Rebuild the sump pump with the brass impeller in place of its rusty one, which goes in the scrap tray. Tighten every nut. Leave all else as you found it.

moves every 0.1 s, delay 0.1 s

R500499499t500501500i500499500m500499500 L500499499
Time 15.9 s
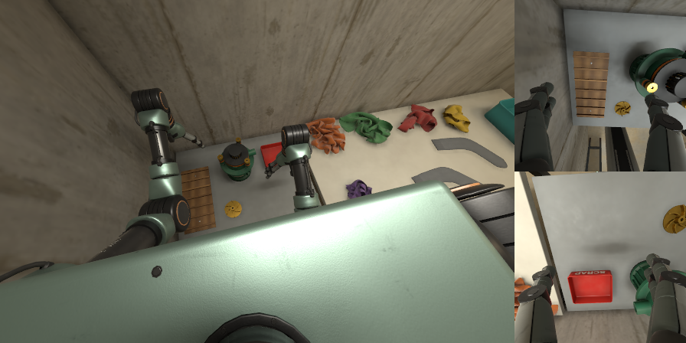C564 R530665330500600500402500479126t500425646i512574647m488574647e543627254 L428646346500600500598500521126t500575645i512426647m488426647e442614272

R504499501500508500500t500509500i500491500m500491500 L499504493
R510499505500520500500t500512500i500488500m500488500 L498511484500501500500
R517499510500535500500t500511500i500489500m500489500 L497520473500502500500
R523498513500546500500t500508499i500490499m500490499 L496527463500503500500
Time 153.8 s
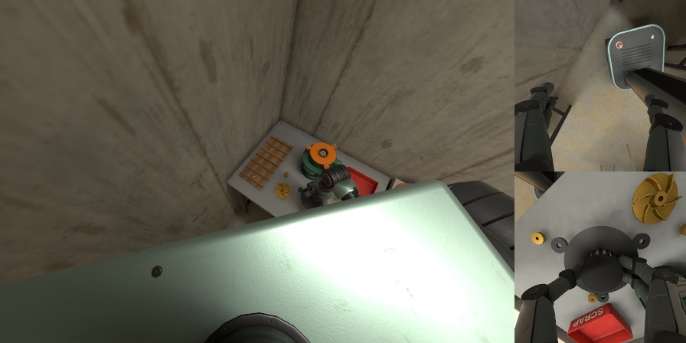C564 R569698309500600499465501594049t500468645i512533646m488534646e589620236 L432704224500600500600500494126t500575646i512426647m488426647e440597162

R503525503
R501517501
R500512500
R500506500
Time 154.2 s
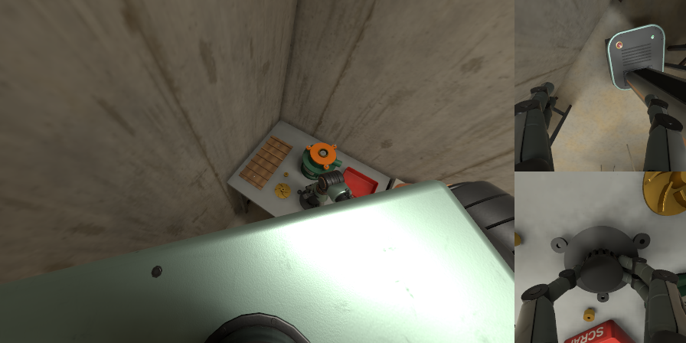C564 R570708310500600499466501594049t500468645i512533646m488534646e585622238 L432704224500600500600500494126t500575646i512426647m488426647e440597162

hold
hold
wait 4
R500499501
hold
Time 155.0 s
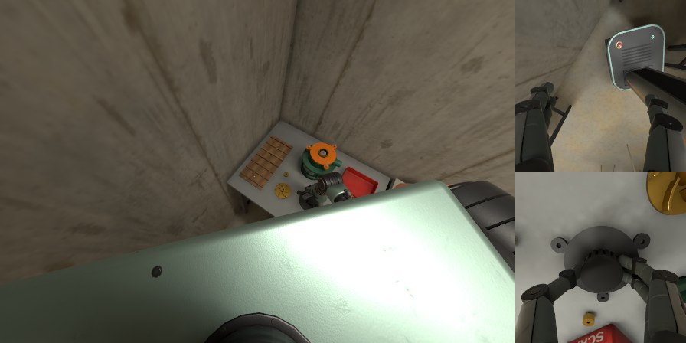C564 R570709310500600500466500594049t500468645i512533646m488534646e585622238 L432704224500600500600500494126t500575646i512426647m488426647e440597162

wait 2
Rt500521494i500483496m500482496
Rt500501500i500499500m500499500
Rt500499500i500501500m500501500
Rt500498500i500502500m500503500
Rt500497500i500503500m500503500
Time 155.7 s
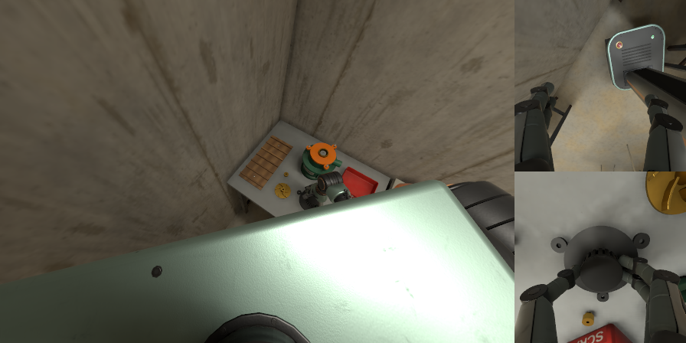C564 R570709310500600500466500594054t500465645i512535646m488536647e585622238 L432704224500600500600500494126t500575646i512426647m488426647e440597162

Rt500492500i500508500m500508500
Rt500482500i500516500m500515500
Rt500477500i500522500m500522500
Rt500475501i500526500m500526500
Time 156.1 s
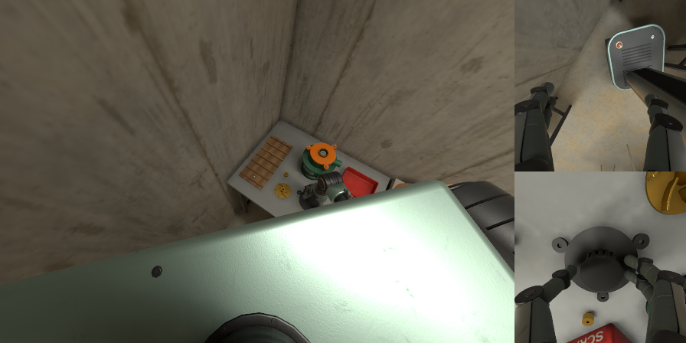C564 R570709310500600500466500594083t500449645i512549647m488550647e585622238 L432704224500600500600500494126t500575646i512426647m488426647e440597162

Rt500479501i500521501m500523500
Ri500517500m500515500
Rt500491499m500507499
hold
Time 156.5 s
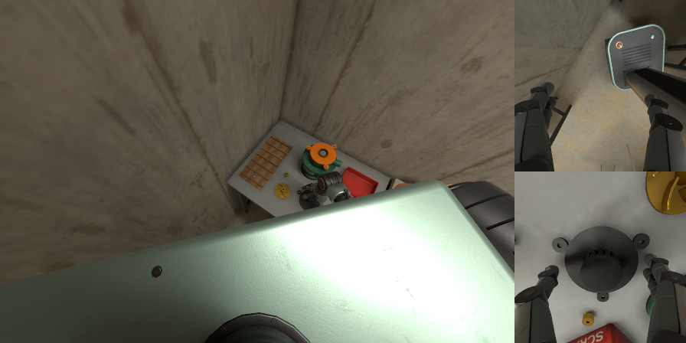C564 R570709310500600500466500594126t500429646i512572647m488573647e585622238 L432704224500600500600500494126t500575646i512426647m488426647e440597162

hold
hold
hold
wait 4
R500493500
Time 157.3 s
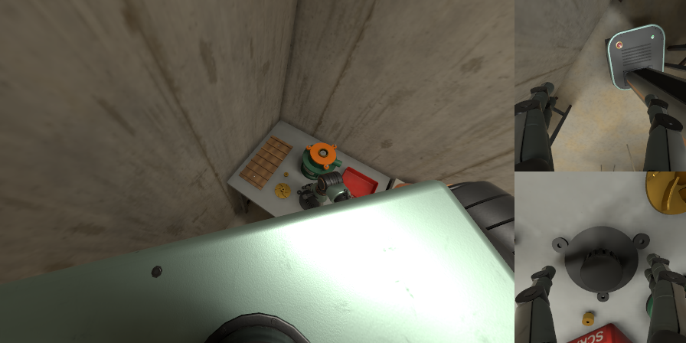C564 R570709310500600500466500594126t500425645i512574647m488574646e585622238 L432704224500600500600500494126t500575646i512426647m488426647e440597162

R500480500
R497465500
R492452502500498500500
R488445506500497500500
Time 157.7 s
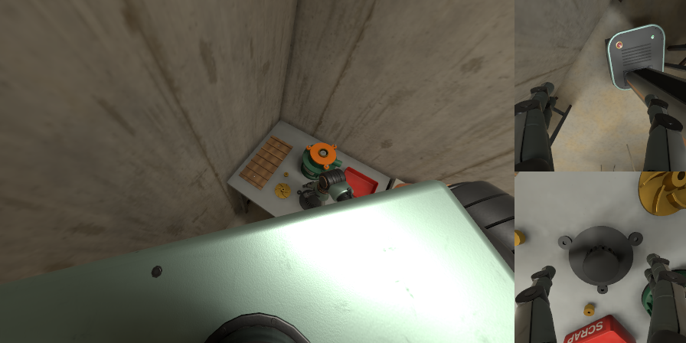C564 R569699310500600500466500594126t500425645i512574647m488574646e590620236 L432704224500600500600500494126t500575646i512426647m488426647e440597162

R485440512500497500500
R488439520500497500500
R494441528500497500500
R504447537499497500500
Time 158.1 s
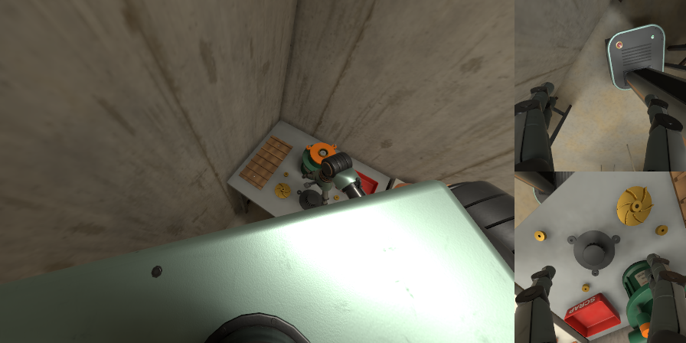C564 R565678315500600501462500592126t500425645i512574647m488574646e593619241 L432704224500600500600500494126t500575646i512426647m488426647e440597162

R513455545499497500500
R521471551499497500500
R526486556500497500500
R526500555500497500500
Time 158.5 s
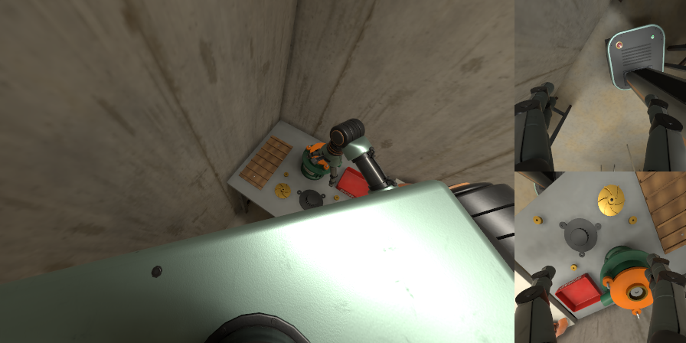C564 R571659335500600499457501590126t500425645i512574647m488574646e600614265 L432704224500600500600500494126t500575646i512426647m488426647e440597162

R523510550
R517514539501499500500
R512513528
R507509517
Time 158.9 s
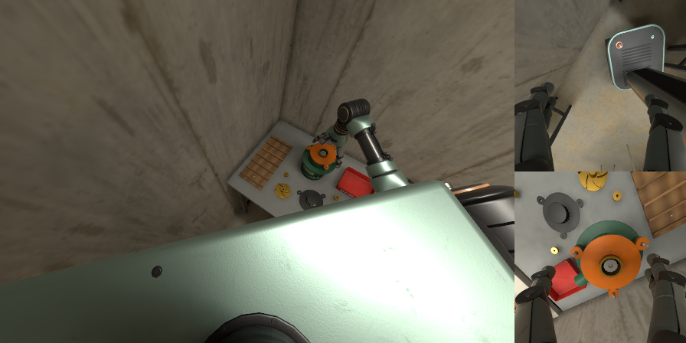C564 R579662352500600499455501590126t500425645i512574647m488574646e597614275 L432704224500600500600500494126t500575646i512426647m488426647e440597162

hold
hold
hold
hold
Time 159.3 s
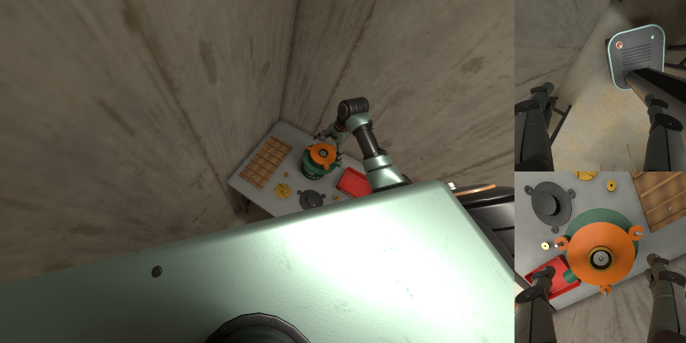C564 R581665357500600500455500589126t500425645i512574647m488574646e594614279 L432704224500600500600500494126t500575646i512426647m488426647e440597162

hold
hold
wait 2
R498510498
R496520498
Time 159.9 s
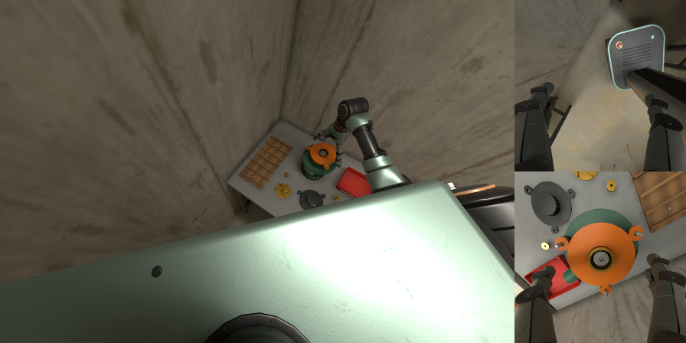C564 R581665357500600500455500589126t500425645i512574647m488574646e594614278 L432704224500600500600500494126t500575646i512426647m488426647e440597162

R496524498
R498519499
R500512499
hold
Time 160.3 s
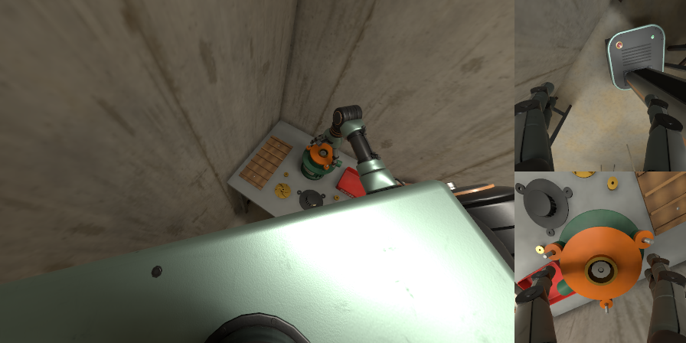C564 R580673356500600500455500589126t500425645i512574647m488574646e591616278 L432704224500600500600500494126t500575646i512426647m488426647e440597162

hold
hold
Rt500506500i500495499m500494500
R500499500
Rt500506500i500496499m500495500
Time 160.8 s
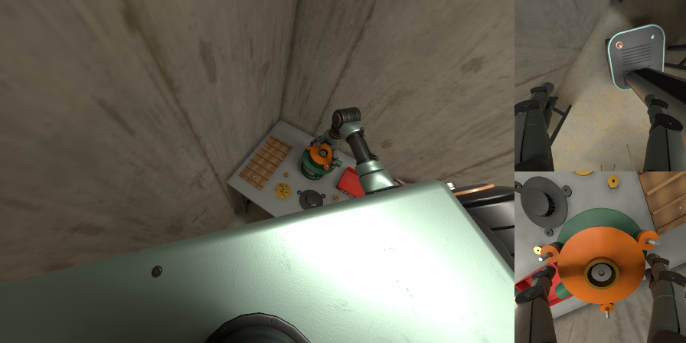C564 R580675356500600500455500589126t500426645i512573647m488572646e591616277 L432704224500600500600500494126t500575646i512426647m488426647e440597162

Rt500504500i500496500m500495500
Rt500503500i500495500m500495500
Rt500503500i500495500m500498500
Rt500498500i500495500m500500501
Rt500517504i500486503m500485503
Rt500538503i500471504m500468503
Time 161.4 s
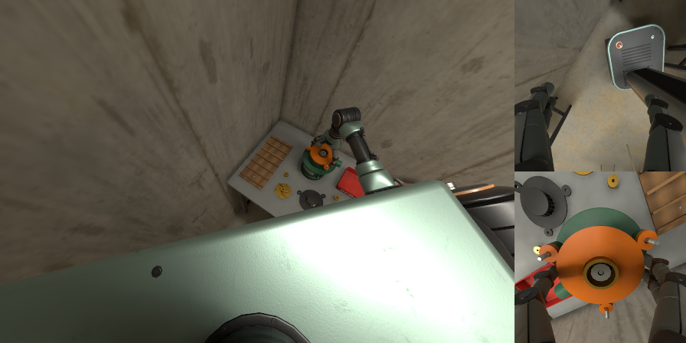C564 R580675356500600500455500589117t500432645i512565646m488567646e591616277 L432704224500600500600500494126t500575646i512426647m488426647e440597162

Rt500555497i500458501m500456500
R500494499t500554496
R500484499t500554495i500458500m500456499
R500476499
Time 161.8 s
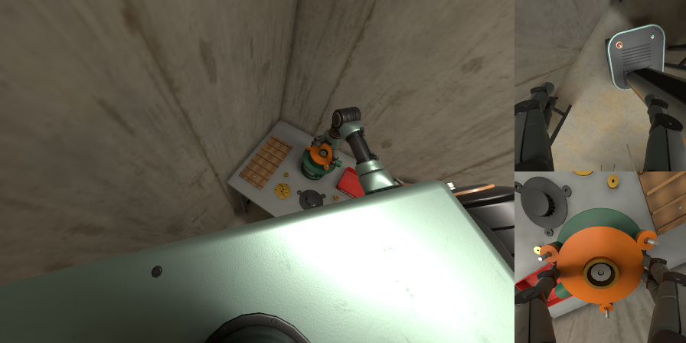C564 R580673356500600500455500589112t500435646i512564647m488564647e591616278 L432704224500600500600500494126t500575646i512426647m488426647e440597162

R499476497
R498480490
R495484480
R492486468
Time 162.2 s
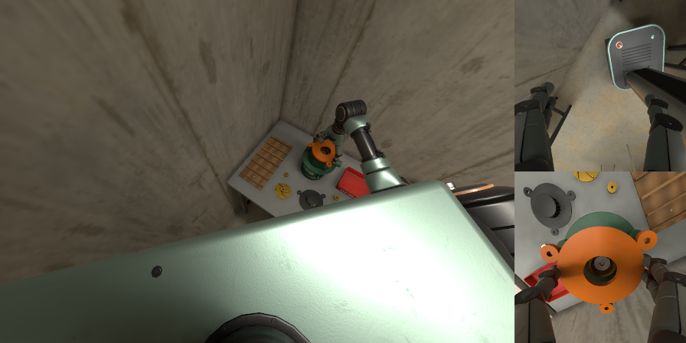C564 R580665354500600500455500589112t500435646i512564647m488564647e596614275 L432704224500600500600500494126t500575646i512426647m488426647e440597162

R489486455
R487488446
R485493442
R483502441
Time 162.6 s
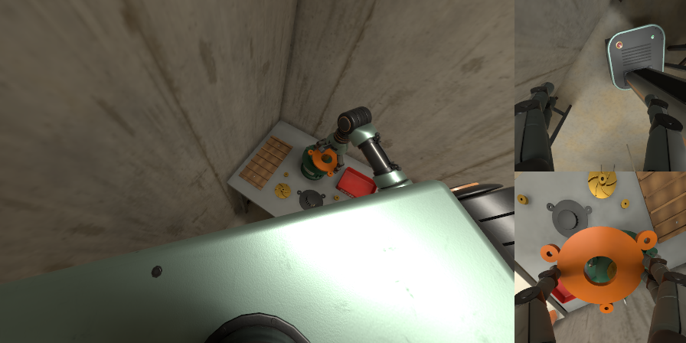C564 R575660336501600501455500589112t500435646i512564647m488564647e606611260 L432704224500600500600500494126t500575646i512426647m488426647e440597162

R482511442
R484523448
R487536457
R493547471
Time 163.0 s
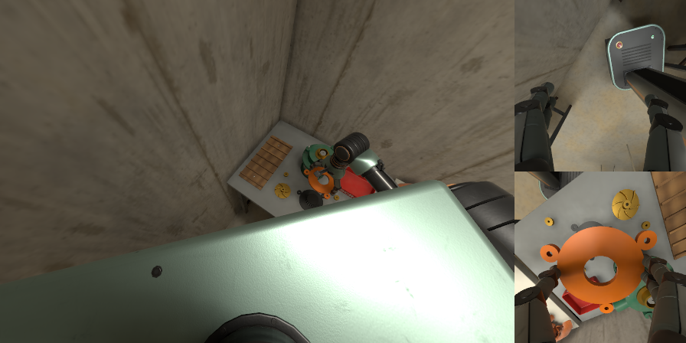C564 R569665316500600501455500589112t500435646i512564647m488564647e607611247 L432704224500600500600500494126t500575646i512426647m488426647e440597162

R499554486
R504556497
R508551504
R510541507
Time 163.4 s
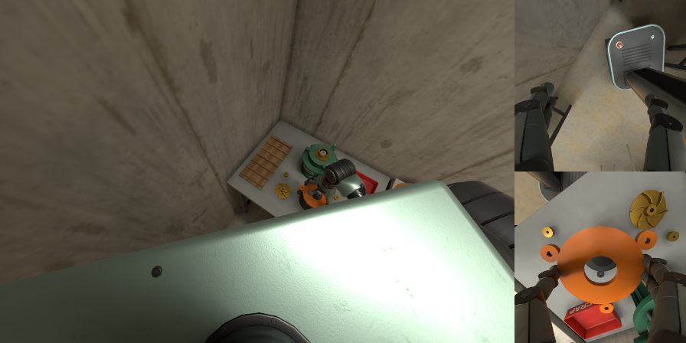C564 R568689308500600500455500589112t500435646i512564647m488564647e593618235 L432704224500600500600500494126t500575646i512426647m488426647e440597162

R508529506
R505517504
hold
hold
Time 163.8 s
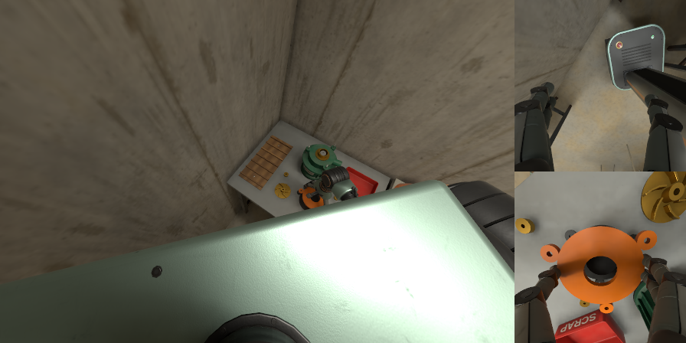C564 R571700310500600500455500589112t500435646i512564647m488564647e591620237 L432704224500600500600500494126t500575646i512426647m488426647e440597162

hold
R500499500
hold
R500499501
R500499501
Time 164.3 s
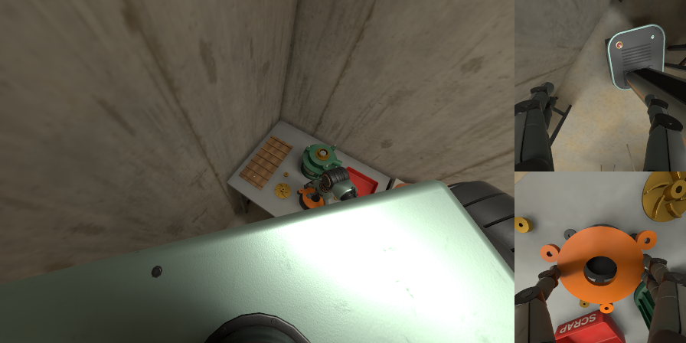C564 R571700310500600500455500589112t500435646i512564647m488564647e591620237 L432704224500600500600500494126t500575646i512426647m488426647e440597162

hold
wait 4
R498506500
R497513500
R497515500
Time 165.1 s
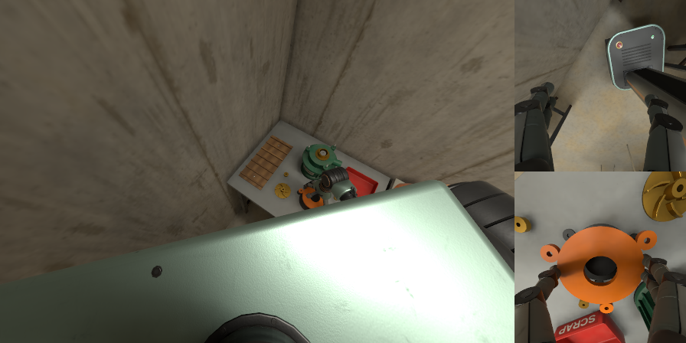C564 R571701311500600500455500589112t500435646i512564647m488564647e590620237 L432704224500600500600500494126t500575646i512426647m488426647e440597162

R498511500t500553495i500457499m500455499
R499506500
R500502499
hold
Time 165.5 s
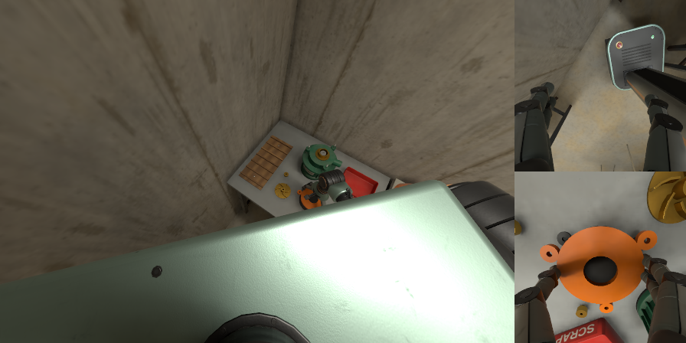C564 R570706311500600500455500589112t500435646i512564647m488564647e587621238 L432704224500600500600500494126t500575646i512426647m488426647e440597162

hold
R500500500t500527502i500478502m500477502
Rt500500501i500500501m500500501
Rt500499500i500502500m500502500
Rt500498500i500503500m500503500
Rt500498500i500503500m500503500
Rt500492499i500507500m500507500
